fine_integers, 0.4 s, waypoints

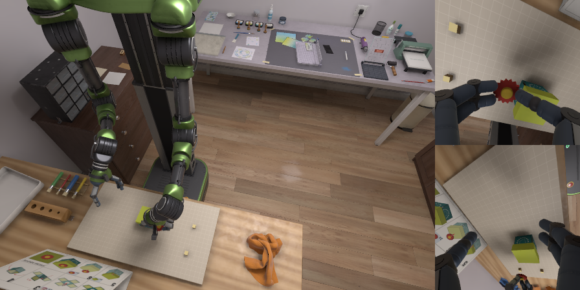R 473 -48 960, 32 14 -94, -91 33 -26, 101, tips 0 -59 146, 12 59 147, -12 59 147. L 547 211 913, 2 -6 -100, 24 -97 6, 25, tips 0 19 130, 12 -22 131, -12 -23 131. Base. Camera 794 527 1940, -58 -13 -81, -22 98 0
47266,-4788,96002,-16442,22592,-1071,10062,0,-5917,14552,1151,5855,14677,-1152,5855,14681,54688,21089,91307,30589,3717,149,2524,0,1950,12980,1152,-2228,13108,-1151,-2340,13082,0,0,0

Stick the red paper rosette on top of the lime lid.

47279,-4780,95995,-16439,22588,-1068,10121,0,-5943,14548,1151,5893,14670,-1151,5893,14675,51045,13427,91061,30526,3703,102,1051,0,1510,12793,1151,-1700,12912,-1151,-1895,12953,-1,2,-2
